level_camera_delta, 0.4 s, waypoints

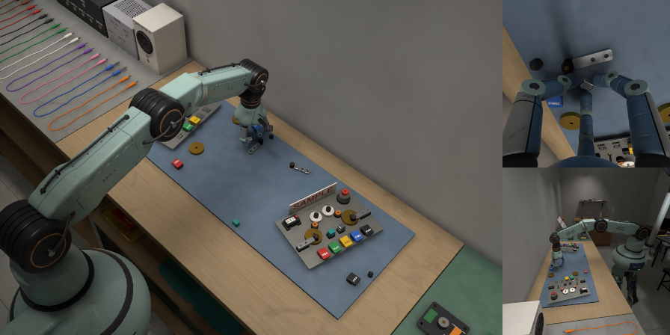R 16 1203 1118, 0 100 0, -99 0 -11, 22, tips 0 -19 146, 17 9 146, -16 9 146. Base. Camera 2085, 1 77 64, 100 -2 0

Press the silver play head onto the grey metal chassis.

R500504500500501500503t500499500i502501501m498501501 B500500500
